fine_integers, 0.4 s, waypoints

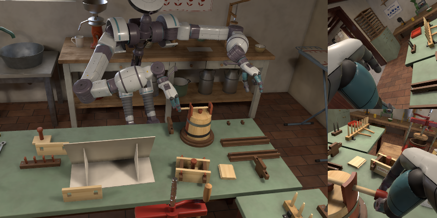R 682 -18 221, 20 35 -91, 96 -27 11, 7, tips 22 38 153, 24 75 155, 9 56 79. L 786 428 317, 39 13 -91, -90 -15 -41, 55, tips 22 -6 153, 21 -109 155, 9 -54 93. Base. Camera 1938 -729 1121, -76 37 -54, 41 91 5
68227,-1806,22099,-23185,-17934,-5751,687,2185,3796,15291,2368,7477,15493,879,5569,7886,78601,42824,31702,-21170,17765,-3134,5476,2155,-641,15341,2139,-10900,15452,851,-5416,9275,0,0,0

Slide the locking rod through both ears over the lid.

68473,-801,22074,-23095,-18027,-5730,0,2830,7152,13967,3050,4141,14004,876,5497,7947,78596,42823,31710,-21170,17764,-3135,5451,2141,-639,15340,2107,-10915,15428,853,-5420,9251,-2,-3,-1
